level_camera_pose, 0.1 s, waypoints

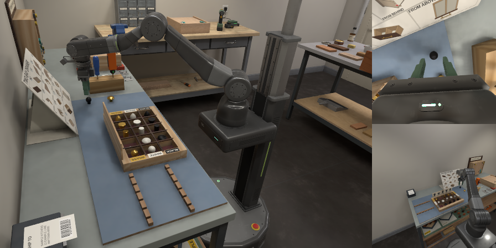R -454 577 1221, 0 100 0, -17 0 98, 44. Base. Camera 660, 3 52 85, 100 -6 0
R387644555500600500483500598044 B500500500

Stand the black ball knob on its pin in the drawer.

R387647555
